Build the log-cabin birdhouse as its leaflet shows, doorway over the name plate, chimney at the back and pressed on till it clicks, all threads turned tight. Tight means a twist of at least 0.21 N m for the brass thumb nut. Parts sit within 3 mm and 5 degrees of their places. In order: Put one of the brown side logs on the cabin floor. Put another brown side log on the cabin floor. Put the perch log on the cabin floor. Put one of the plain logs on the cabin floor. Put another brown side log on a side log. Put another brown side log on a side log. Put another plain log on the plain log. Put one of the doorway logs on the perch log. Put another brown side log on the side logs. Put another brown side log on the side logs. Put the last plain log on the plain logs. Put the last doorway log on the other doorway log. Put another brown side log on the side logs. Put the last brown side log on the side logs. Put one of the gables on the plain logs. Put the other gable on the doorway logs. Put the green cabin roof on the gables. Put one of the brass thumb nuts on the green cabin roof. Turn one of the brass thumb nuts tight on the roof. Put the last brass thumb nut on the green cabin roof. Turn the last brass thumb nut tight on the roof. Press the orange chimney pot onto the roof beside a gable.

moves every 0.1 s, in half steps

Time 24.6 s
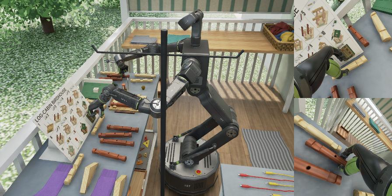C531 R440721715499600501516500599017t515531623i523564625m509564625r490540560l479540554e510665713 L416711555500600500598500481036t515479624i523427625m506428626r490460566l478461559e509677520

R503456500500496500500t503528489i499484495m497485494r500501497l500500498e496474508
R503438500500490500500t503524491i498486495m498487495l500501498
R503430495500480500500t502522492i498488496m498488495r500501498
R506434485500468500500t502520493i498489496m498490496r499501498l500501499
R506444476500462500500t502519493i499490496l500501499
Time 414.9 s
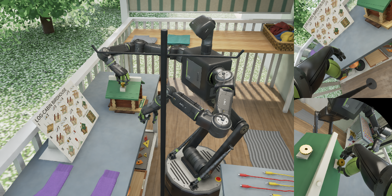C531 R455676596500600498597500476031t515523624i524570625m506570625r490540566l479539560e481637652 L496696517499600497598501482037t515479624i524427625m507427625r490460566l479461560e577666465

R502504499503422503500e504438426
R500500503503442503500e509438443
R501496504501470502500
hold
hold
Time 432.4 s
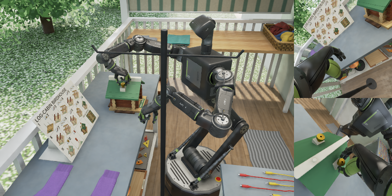C531 R455677596499600500598501519030t515524624i523570626m507569625r490540566l478539560e482626641 L496696517499600497598501482037t515479624i524427625m507427625r490460566l479461560e577665465

Rt500509501m500490501
Rt500506500i500494500m500495500
Rt500499499i500494499m500498499
Rt500509497i500495498m499495497l501501499
Rt501517495i499493498m499491497r500500497l501500497
Rm499493497l501500497
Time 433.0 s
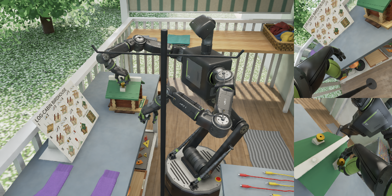C531 R455677596499600500598501519019t514529624i524564625m506563625r490540564l479539558e482626641 L496696517499600497598501482037t515479624i524427625m507427625r490460566l479461560e577666465

Rt502516496r500500497l501500497
R501498502500508500500i499493498m500493497r500500497l501500497
R501498502500546500500e502498524
R504498502500588500500r500500497l500500498
R503498503500608500500t502516495i499492497r500500497l500500498
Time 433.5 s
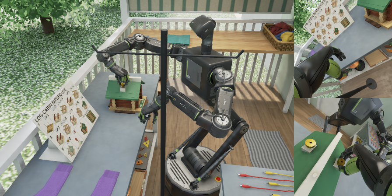C531 R455677596499600501597501475019t515529624i524564625m506563625r490540560l479539554e483626647 L496696517499600497598501482037t515479624i524427625m507427625r490460566l479461560e577666465

R503498503500612500500t502518494m500492497l500501498e518516605
R504496502500614500500t503520494i498491497m500491497r500501498l500501498
R504496502499616498500t503521493i498490497m500490496
R504496499497614500500l500501499
R504496499498610501500r499501499e548484579
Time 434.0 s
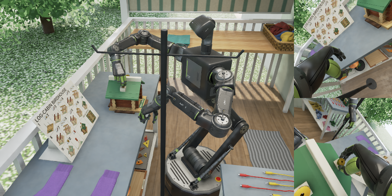C531 R455678596500600501524502403019t514529624i524564625m507563625r491541557l479541552e491627675 L496696517499600497598501482037t515479624i524427625m507427625r490460566l479461560e577666465

R506496498500600500500
R506496498499588498500
R507496496497580500500t504521493r500501499l500501499
R507496496500574500500
R509496495502570499500e510476499
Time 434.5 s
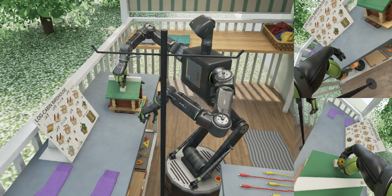C531 R455677597500600501447501415019t514529624i524563625m507563625r490542556l478542551e500620685 L496696517499600497598501482037t515479624i524427625m507427625r490460566l479461560e577666465

R509498495503568500500e497498497
R509498495503572500500t506521493m499490496r500501500e485510489
R507498496503582500500e477508472
R507500496503592500500e472486451
R507500496503604500500e468464422
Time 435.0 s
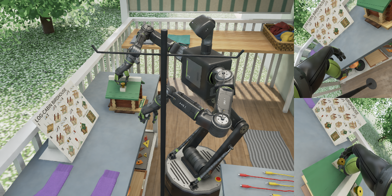C531 R455677597500600500403500477018t515530624i524564625m506563625r490543556l478542551e497619679 L496696517499600497598501482037t515479624i524427625m507427625r490460566l479461560e577666465

R506500495503612500500e468454399
R505500496503616500500e470460387
R503500497504616499500
R503500497504616499500e480482389
R503500497503616500500e487488394
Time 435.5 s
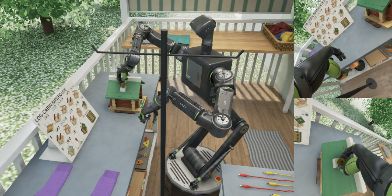C531 R455677596500600500434500575018t516530624i524564625m506563625r490543556l478542551e490610652 L496696517499600497598501482037t515479624i524427625m507427625r490460566l479461560e577666465

R502498499503616500500
R502498499503616500500
R500500500502612499500e493514433
R500498500502598499500t503520494i498489497e499506446
R500498500501556502500
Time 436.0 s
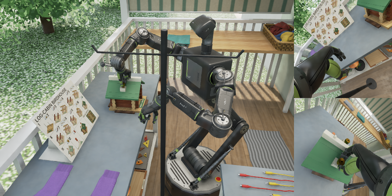C531 R455677596499600501526500597018t516530624i523565625m506563625r490543556l478542551e488612633 L496696517499600497598501482037t515479624i524427625m507427625r490460566l479461560e577665465

R501498502500520500500
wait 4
R500500503t501519494m500491497
hold
hold
Rt501514496i499492497m500494497
Rt500504499i500498499m500498499
Rt500499500i500501500m500501500
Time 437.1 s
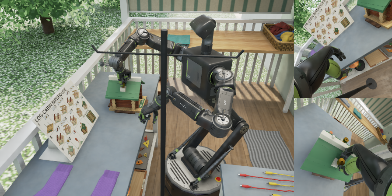C531 R455677596500600500529500596020t516529624i523565625m506563625r490543556l478542551e488613632 L496696517499600497598501482037t515479624i524427625m507427625r490460566l479461560e577665465

Rt500497500i500503500m500503500
Rt500495500i500505500m500507500
Rt500495500i500505500m500507500r500498504l500499501
Rt500497500i500503500r500499504l501498505
Ri500501500m500501500r500500505l500498504
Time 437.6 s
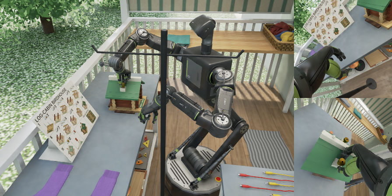C531 R455678596500600500529500596032t516523624i523571625m506571626r490541560l479540554e488613632 L496696517499600497598501482037t515479624i524427625m507427625r490460566l479461560e577665465

R503496503500490500500i500499500r500499505l501499506
R504494502500452500500m500499500r500499505
R504492502500414500500t499501500r500498503l501500504e513472528
R504492502498394501500r500500502l500500502e517468546
R504492502497386500500e516474562
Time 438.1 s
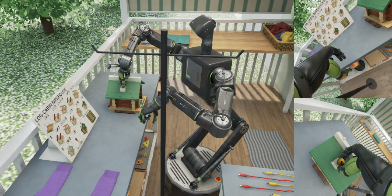C531 R455676596499600500464499593031t515524624i523570625m506570625r490540565l479539559e490608639 L496696517499600497598501482037t515479624i524427625m507427625r490460566l479461560e577665465

R503492500499386498500e516484575
R501492502499386498500e516496588
R501496502497386500500e517510601
R503496500497386500500
R504498502497386500500e514556613
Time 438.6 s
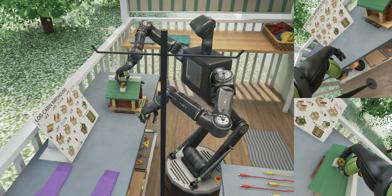C531 R456675596500600501401500510031t515524624i523570625m506570626r490540566l479539559e495609664 L496696517498600497598501482037t515479624i524427625m507427625r490460566l479461560e577665465

R503498503497388503500
R501498502497396503500
R501496502497406500500
R498496501497414500500
R498498501497420500500
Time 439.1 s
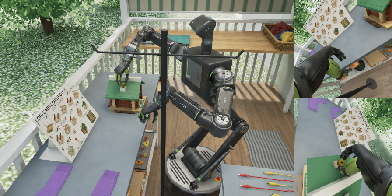C531 R455675596499600501432500427031t515524624i523570625m506570626r490540566l479539559e499624685 L496696517499600497598501482037t515479624i524427625m507427625r490460566l479461560e577665465

R498498501497420500500
R498498501497418500500
R498498501498412501500e473552483
R501498502501406502500e461552463
R501500502500398500500
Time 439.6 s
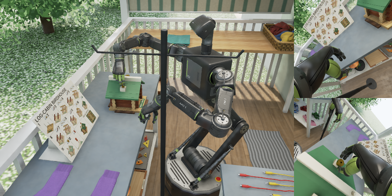C531 R455675596500600501510501400030t515524624i523570625m506570626r490540566l479539559e494635682 L496696517499600497598501482037t515479624i524427625m507427625r490460566l479461560e577666465

R500498500498390501500
R502500499498386501500
R504502499500384500500e457500395
R503504500501384502500e464490389
R501504502501386502500
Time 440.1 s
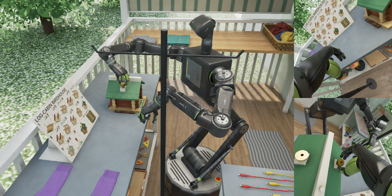C531 R455676596500600499592500461030t515524624i523570625m506570626r490540566l479539559e482637658 L496696517499600497598501482037t515479624i524427625m507427625r490460566l479461560e577665465

R503506500503402500500e487476404
R503506500504418502500e501444421
R503500503503434503500e510432437
R501498504501462502500
Re504486483
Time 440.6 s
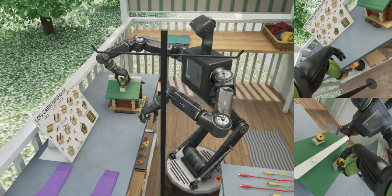C531 R455677596500600500598500519030t515524624i523570625m506570626r490540566l479539559e482627641 L497696517498600497598501482037t515479624i524427625m507427625r490460566l479461560e577665465

hold
hold
Rt500505500i500494500m500494500
Ri500490500
Rt500505500i500495500m500494500
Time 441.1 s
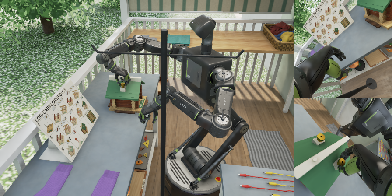C531 R455677596500600501598500519022t515527625i524564626m506566626r490540566l479539559e482626640 L496696517499600497598501482037t515479624i524427625m507427625r490460566l479461560e577665465

Rt500499500
Rt501507498i499497499m500496498
Rt501515496i499493498m500493497r500500497l500500497
Rl501500497
Ri499492498m500493497r500500497
R503496500500508500500r500500497l501501498
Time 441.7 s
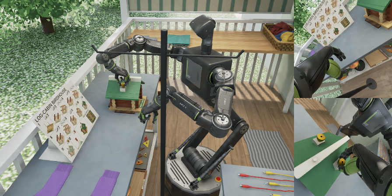C531 R455677596500600501598500518019t515529624i524563626m507565625r490540563l479540557e482626640 L496696517499600497598501482037t515479624i524427625m507427625r490460566l479461560e577665465

R503496500500544500500l500500498
R503498500498582501500i499493498r500500497l500500498e505498559
R503498500498604501500t501514496m499492497r500500497l500500498e511504588
R503496500500614500500t502515495i499492497l500501498e515518605
R502496499499616498500t502517495m499491497r500501497l500501498
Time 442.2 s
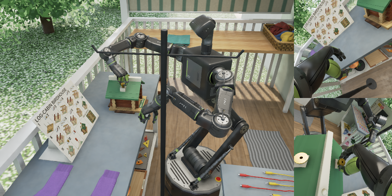C531 R455678596499600501579501438019t515529624i524563625m506564625r491540558l479540553e485628659 L496695517498600497598501482037t515479624i524427625m507427625r490460566l479461560e577665465

R502496499499614498500i499492497l500501498
R502496499499614498500t502518494i498491497
R502496499498610501500t501519494m499490496r499501499l500501499e548484579
R503496497498600501500
R503496497497590500500r499502499e538466536
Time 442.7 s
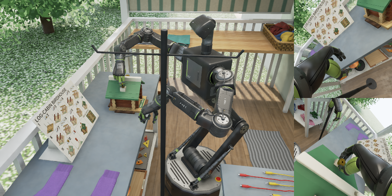C531 R455678596499600501489500401018t515529624i524562625m506564625r490542556l478542551e496625682 L496696517499600497598501482037t515479624i524427625m507427625r490460566l479461560e577665465

R502496496499582498500
R503496497499576498500
R503496497499570498500e516462494
R503496497502568499500e504482492
R504498499502570499500e490502488
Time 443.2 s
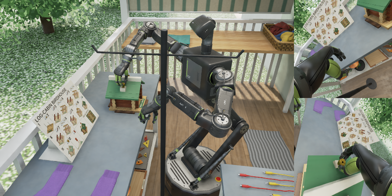C531 R455678596499600500428499431018t514530624i523562625m505564625r490543556l478542551e502616684 L496696517499600497598501482037t515479624i524427625m507427625r490460566l479461560e577666465

R504498499502578499500e478512480
R503498500502586499500e468510462
R503500500503600497500e459502438
R503500500503610497500
R503500500504616499500
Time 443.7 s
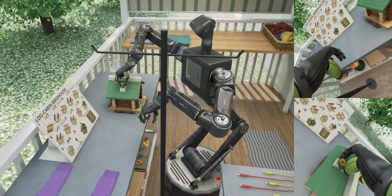C531 R455677596499600499401499514018t514530624i524562625m506565625r490543556l478542551e494616671 L496696517499600497598501482037t515479624i524427625m507427625r490460566l479461560e577665465

R504500502504618499500e470472387
R503500503503620497500t504519494e480474386
R503500503503618497500
R504500502503616497500e485506408
R504500502503614497500e491506418
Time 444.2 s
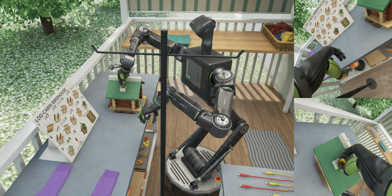C531 R455678596499600500468500595018t515530624i524563625m506564625r490543556l478542551e488612644 L496696517499600497598501482037t515479624i524427625m507427625r490460566l479461560e577666465

R504498502502612499500e496506430
R504498502500604500500e496510446
R504498502500566500500
R504498502500524500500
hold
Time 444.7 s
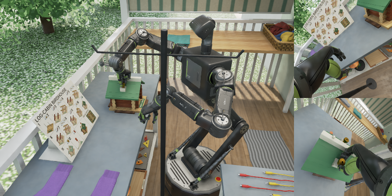C531 R455678596499600501530500596018t516530624i524563625m506564625r490543556l478542551e488613633 L496696517499600497598501482037t515479624i524427625m507427625r490460566l479461560e577666465

Rt501519494
Rt500515495i499492498m500492497
Rt500506499i500497499m500497499
Rt500499500i500501500m500501500
Rt500497500i500503500m500503500
Rt500496500i499505500m500505500
hold
Ri500503500
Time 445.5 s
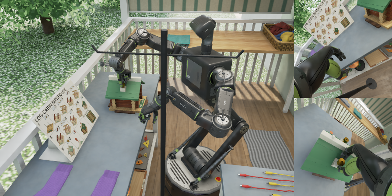C531 R455678596499600501529500596028t516525624i523568625m506569625r490543556l478542551e488613633 L496696517499600497598501482037t515479624i524427625m507427625r490460566l479461560e577666465

Rr500499502l500500503
R501498502500496500500t499499500i500501500r500498506l501498505
R500496503500464500500i500501500r500499504l501497504
R500492503497424500500r501497504l501498504e512474524
R501490502497402500500m501500500r500498504l500500503e515468540
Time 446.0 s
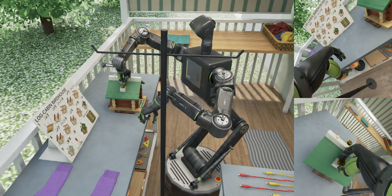C531 R455677596499600500491500600030t515524624i524570625m506569625r490540562l479539557e490609638 L496696517499600497598501482037t515479624i524427625m507427625r490460566l479461560e577666465

R503492503500394500500e514474554
R504492502500392500500r500500502l500500502e514482567
R503494500498392501500r500501501e516490578
R501494502497394500500r500501501
R503496503499394498500r500501501e517514598
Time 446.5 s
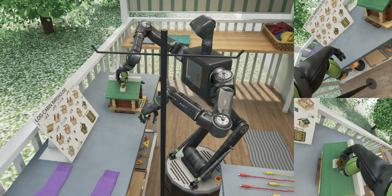C531 R455676596499600500415500553030t515524624i524570625m507569625r490540565l478539559e493607655 L496696517499600497598501482037t515479624i524427625m507427625r490460566l479461560e577666465

R504496502498392501500
R504498499498392501500r500500501e515560608
R503498500497396500500
R500498503497402500500
R501496502496408501500
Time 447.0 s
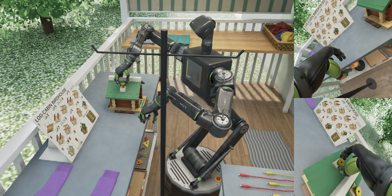C531 R455675596499600501410500457030t515524624i524570625m507569625r490540566l478539559e498620681 L496696517499600497598501482037t515479624i524427625m507427625r490460566l479461560e577666465

R500498500496416501500e512534537
R498498501498422501500
R498496501498424501500
R498498501500420500500e483540496
R500498503500416500500
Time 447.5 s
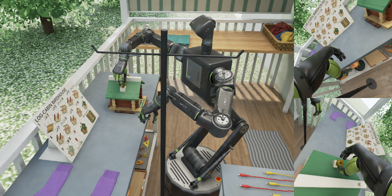C531 R455675596499600501466500406030t515524624i524570625m507569625r490540566l478539559e498629686 L496696517499600497598501482037t515479624i524427625m507427625r490460566l479461560e577666465

R501498502500408500500e466536466
R502498499498400501500
R502500499498394501500
R502498499500392500500
R503500500501392502500e456504401
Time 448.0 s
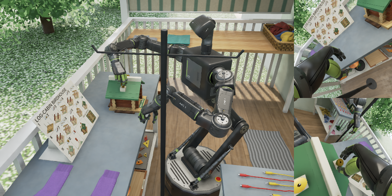C531 R455675596500600500557500418030t515524624i524570625m507569625r490540566l478539559e487636670 L496696517499600497598501482037t515479624i524427625m507427625r490460566l479461560e577666465

R503504500501392502500e466494398
R503504500501392502500e475488396
R503506500501396502500e483488402
R503506500503408503500e496462414
R501504502503422503500e508436425
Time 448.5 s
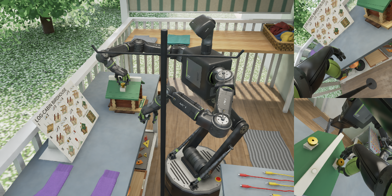C531 R455677596500600499600500501030t515524624i524570625m507569625r490540566l478539559e481632645 L496696517499600497598501482037t515479624i524427625m507427625r490460566l479461560e577665465

R501498504503440503500e514438442
R501496504501466502500
hold
hold
hold
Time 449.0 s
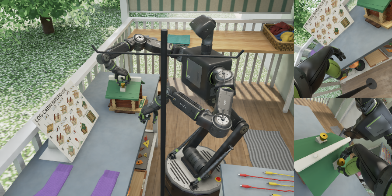C531 R455677596499600500596500529030t515524624i524570625m507569625r490540566l478539559e483624638 L496696517499600497598501482037t515479624i524427625m507427625r490460566l479461560e577665465

Rt500505500i500492500m500495500
Ri500490500
Rt500505500i500495500m500494500
Rt500505500i500501500m500500499
Rt500505499i499496499m499497499
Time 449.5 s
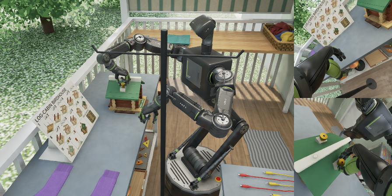C531 R455677596499600500596501529022t515528625i524564626m507566626r490540566l478539559e483624638 L496696517498600497598501482037t515479624i524427625m507427625r490460566l479461560e577666465

Rt501511497i499492498m499494497r500500497l500500498
Rt501513496i498490497m499491497l501500497
Rr500500497
R501498502500512500500t501513496i498491497m500491497r500500497l501501498
R502498499500548500500r500500497l501501498e502498522
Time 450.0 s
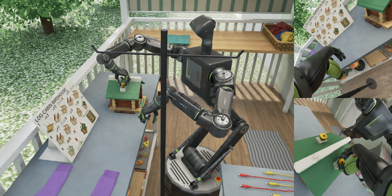C531 R455677596499600501597500526019t515530624i524563625m506565625r490540562l479540556e483624639 L496696517499600497598501482037t515479624i524427625m507427625r490460566l479461560e577666465

R502498499500584500500r500500497l500500498e501508554
R500498500498604501500t501516495i499490497m500491497r500500497l500500498
R500498500500610500500t501518495i499488497m500490497l500500498e510526602
R500496500499610498500t501519494m500489496r500501497l500501498
R500498500497610500500l500501498
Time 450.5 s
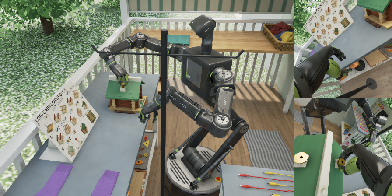C531 R455678596500600501579501439018t515530624i525562626m507565626r490540558l479540553e485628661 L496696517499600497598501482037t515479624i524427625m507427625r490460566l479461560e577666465

R500498500498610501500
R502498499500608500500i497489496r499501499l500501499e546488586
R502498499500604500500
R502498499498596501500
R503498500497586500500m499490496r500502499e532488538
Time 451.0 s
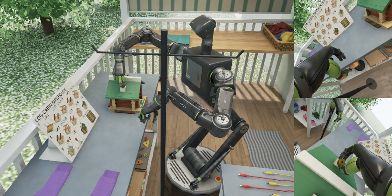C531 R455678596499600501492501400018t515529624i525562625m507564625r490541556l478542551e497624682 L496696517499600497598501482037t515479624i524427625m507427625r490460566l479461560e577666465

R504496499499578498500e521496524
R503498497500574500500e510498512
R503498497500572500500e503498503
R504498499502574499500t504520494
R503498500503580497500e488482476
